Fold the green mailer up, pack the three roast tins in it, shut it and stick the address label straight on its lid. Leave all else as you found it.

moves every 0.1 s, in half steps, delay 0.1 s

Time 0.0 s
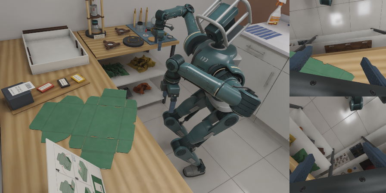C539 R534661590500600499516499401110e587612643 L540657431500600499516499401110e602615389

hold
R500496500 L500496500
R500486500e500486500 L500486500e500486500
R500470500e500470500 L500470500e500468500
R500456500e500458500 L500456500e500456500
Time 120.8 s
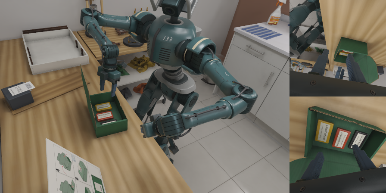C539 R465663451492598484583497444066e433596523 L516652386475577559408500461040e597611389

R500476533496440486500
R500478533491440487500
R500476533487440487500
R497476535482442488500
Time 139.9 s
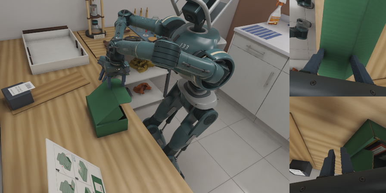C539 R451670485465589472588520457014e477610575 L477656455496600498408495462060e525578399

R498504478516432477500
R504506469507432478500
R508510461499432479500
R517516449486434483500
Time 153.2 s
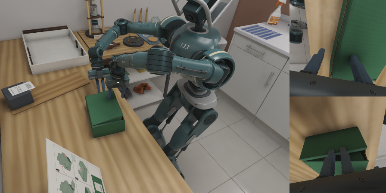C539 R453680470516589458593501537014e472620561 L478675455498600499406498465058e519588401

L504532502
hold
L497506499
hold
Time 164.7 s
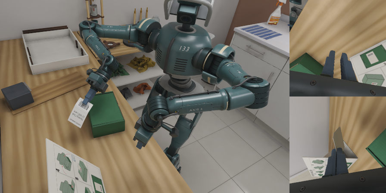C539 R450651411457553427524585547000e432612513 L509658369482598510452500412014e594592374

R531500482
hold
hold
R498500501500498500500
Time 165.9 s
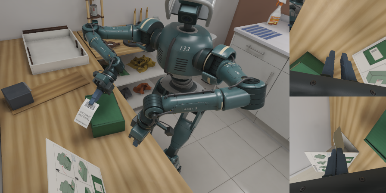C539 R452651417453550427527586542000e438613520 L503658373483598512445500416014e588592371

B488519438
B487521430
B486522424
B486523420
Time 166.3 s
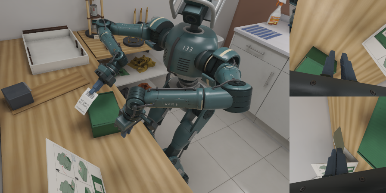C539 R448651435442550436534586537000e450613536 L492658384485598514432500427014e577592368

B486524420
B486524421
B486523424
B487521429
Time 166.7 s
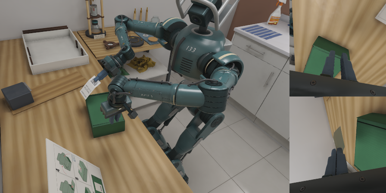C539 R450651463427550453542586527000e480613563 L479658402489598518416500446014e555592366

B488519436
B490516444
R500500500500502500500 B492513455
B494509467
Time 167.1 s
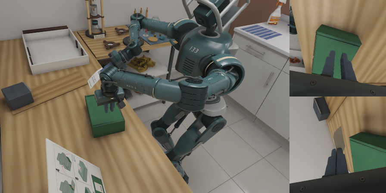C539 R454651481420550466546587520000e501613574 L473658416492598519408500461014e541592367

B496506480
hold
hold
hold
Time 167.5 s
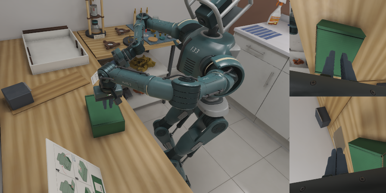C539 R455651485419550469547586518000e505613576 L472658419493598520407500464014e539592368

hold
R500500500
hold
hold
R511500457
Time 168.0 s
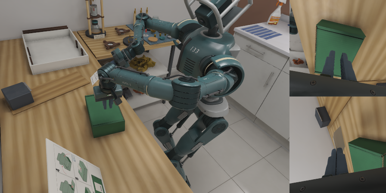C539 R455651485419550469547586518000e505613576 L472658419493598520407500464014e539592368

R520500418
R526500393
R526500393e460504390
R526500397e470502391
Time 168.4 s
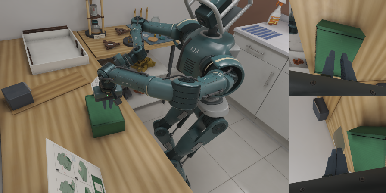C539 R459651468419550469547586518000e498615562 L472658419493598520407500464014e539592368

R525500403e479500394
R521502422
R514502448
R505496475
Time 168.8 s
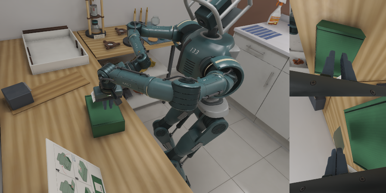C539 R464652450419550470547586518000e494615541 L472658419493598520407500464014e539593368

hold
R500500500
hold
R497506499
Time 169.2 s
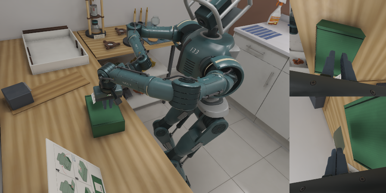C539 R464652448419550470547587518000e493615538 L472658419493598520407500464014e539593368

R484536494
R475568490e503532491 L496502505e495494503
R493576497e503536493 L478514524e474498522
R523564509e504532500 L458524546e453508545
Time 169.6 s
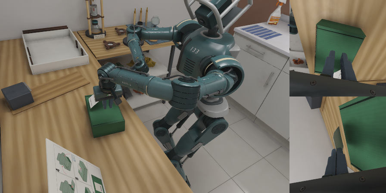C539 R461662447419550470547587518000e494621536 L470658421493598520407500464014e537592369

R532556513 L450532559e444518558
R525550510 L445532559
R515544505 L447534558
R509540503 L450540556
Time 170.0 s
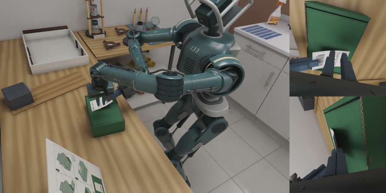C539 R466672449419550469546587518000e494625536 L460664432493598520407500465014e528595379

R504524502 L461552549
L470564538
L485560521e480528532
L495548508e491518515
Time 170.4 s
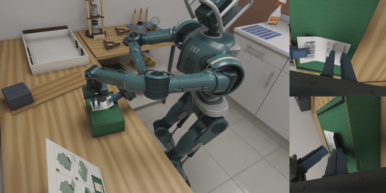C539 R467676449419550469547587518000e495629536 L453676441493598520406501465014e520603390

L500528500e497514502
hold
L502520499499500498500
hold
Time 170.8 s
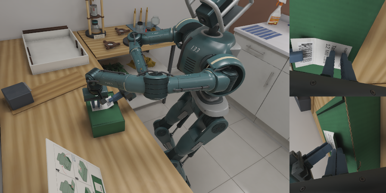C539 R467676449419550469547587518000e495629536 L453678442492598520407499464014e519605392

R497502499
hold
hold
hold
R498500501500500500514
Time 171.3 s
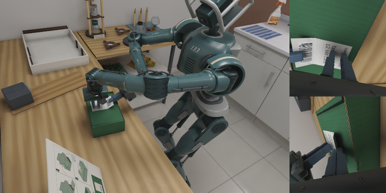C539 R467677449419550469547587518000e495629536 L453678442492598519407499464014e519605392

hold
hold
hold
hold
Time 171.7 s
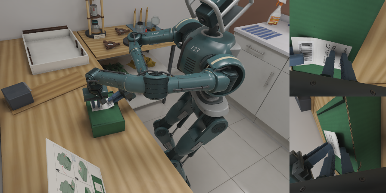C539 R467676449419550469546587518014e495629536 L453678442492598519407499464014e519605392

hold
R500502500
R516490506
R538476514 L502518499
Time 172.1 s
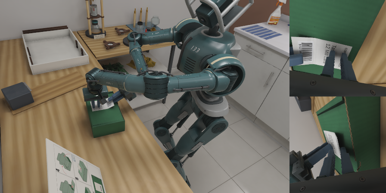C539 R468676449419550470546587518014e495629536 L453678442492598519407499464014e519605392

R561464525 L503506501
R577460531e497486507 L507488503
R597438540e496480500 L529482512
R614414548e495476489 L552484521
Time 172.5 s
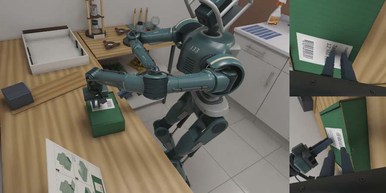C539 R481668454419550469547587518014e495627538 L453677442493598519407500464014e519604392

R586418556e494474506 L550510518
R536440563 L525530510
R502456565 L507532503
R494464554
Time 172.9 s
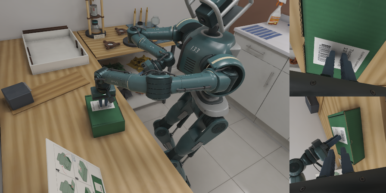C539 R496653466419550469547587518014e494622540 L461679445492598519407499464014e521602388

R495480529
hold
hold
hold
R497502499
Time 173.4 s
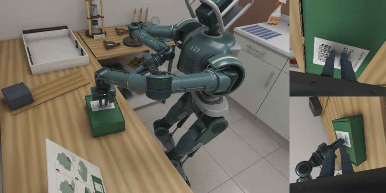C539 R496649471419550469547587518014e495619548 L461679445492598519407499464014e521602388

hold
R497502499
hold
R497502499
hold
R497502499
L503512501
L507504503502502496500
L519496507
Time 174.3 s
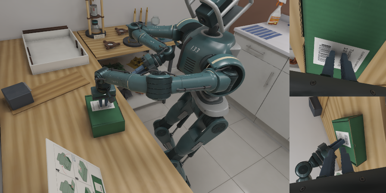C539 R495650471419550469547587518014e495619548 L461679445492598519407499464015e521602388

L545494518
L555502522e510480486
L536522515e504494495
L513532506
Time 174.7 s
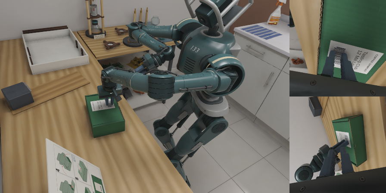C539 R495650471419550469547587518014e495619548 L470679448492598520406500465014e523599386

L507528503
hold
hold
L507528503501502494500
hold
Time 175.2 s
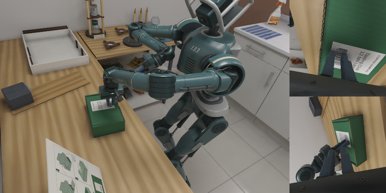C539 R495650471419550470547587518014e495619548 L470679448491598520406499465015e523599385

hold
R497500499500500500540 L507490500501502494540
R497500499500500500540 L511454495501502494540
R498500501500500500540 L514426474502500499540e526458471
R503498501500500500535 L527424454502500499533
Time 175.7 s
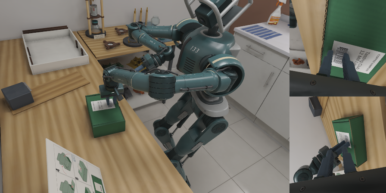C539 R495650471419550470547587518029e495619549 L471673447494598520406501465032e526595382

L536438438
R499502498 L537448433500500500500
L538450430
L539452434e561482446
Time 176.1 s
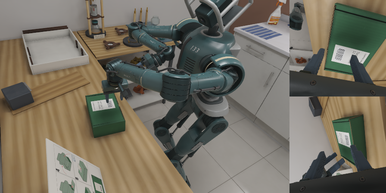C539 R495650471419550469547587518060e495619548 L478662436493598520406501465060e534590373

L530462447e549484461
L520476465
L510490482
hold
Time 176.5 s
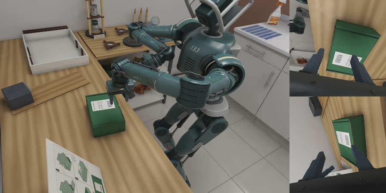C539 R495650471419550470547587518060e495619548 L484654425493598520406501465060e544588364

L500500500
hold
hold
hold
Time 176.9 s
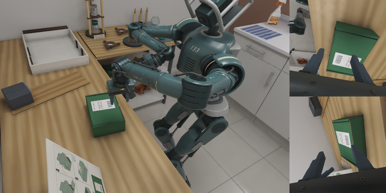C539 R495650471419550470547587518060e495619548 L484653424493598520406501465060e544588364

R503500501
hold
hold
hold
hold
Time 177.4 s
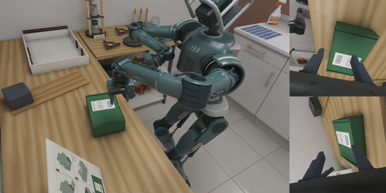C539 R495650471419550470547587518060e495619548 L484653424493598520406501465060e544588364

hold
hold
hold
hold
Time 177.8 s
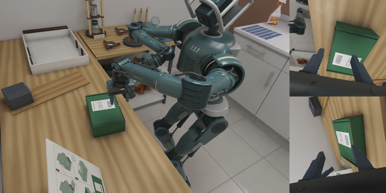C539 R495650471419550470547587518060e495619548 L484653424493598520406501465060e544588364

hold
hold
hold
hold
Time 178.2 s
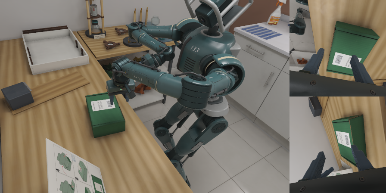C539 R495650471419550470547587518060e495619548 L484653424493598520406501465060e544588364

done
